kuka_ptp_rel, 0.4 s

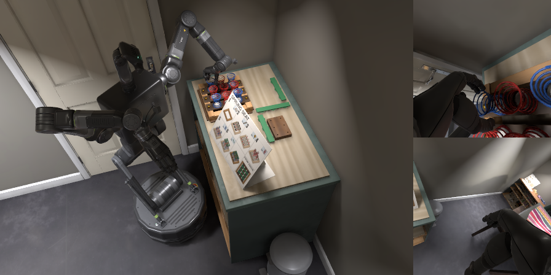R joints -10 146 39 114 -63 58 -125, 397 -174 463, 0 0 -100, 100 0 0, 96, tips 15 -12 123, 21 106 124, 4 106 125, -13 107 122, -28 104 102. L joints 47 125 -90 120 94 -86 156, -4 539 129, -5 -24 -97, 98 -22 1, 61, tips 15 -9 124, 24 -84 125, 7 -85 125, -10 -40 65, -22 -40 58. Torso joints 368. Base. Camera 1108 -592 1607, -45 42 -79, 75 66 -8

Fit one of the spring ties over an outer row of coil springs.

R: PTP_REL {A1 0.03, A2 -0.10, A3 -0.09, A4 0.18, A5 -0.11, A6 -0.10, A7 0.08}
L: PTP_REL {A1 1.05, A2 5.49, A3 4.46, A4 3.80, A5 2.11, A6 -4.70, A7 -1.89}
L: GRIP(60.8)
L: SET_little({little_x 0.7, little_y 0.0, little_z 0.9})
